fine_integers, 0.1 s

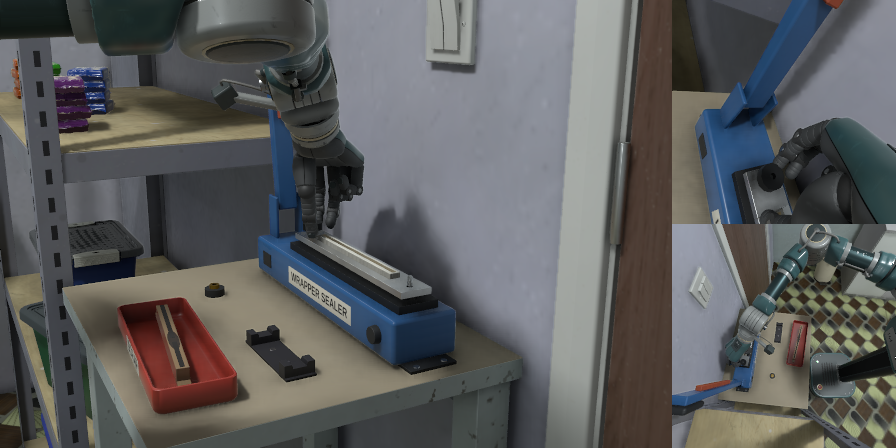R 634 14 95, -1 0 -100, 77 64 0, 37, tips 15 23 124, 25 75 126, 7 75 126, -10 40 66, -21 39 59. Base. Camera 116 -816 350, 53 81 -26, 83 -55 -1
63405,1419,9460,-13318,-28400,27,3739,1506,2285,12447,2461,7538,12560,689,7510,12601,-986,3993,6612,-2121,3929,5950,0,0,0

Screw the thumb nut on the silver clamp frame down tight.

63481,-408,9386,-13357,-28392,23,3290,1490,2325,12398,2369,7021,12505,632,7094,12552,-997,4013,6552,-2095,3939,5955,8,-6,-8
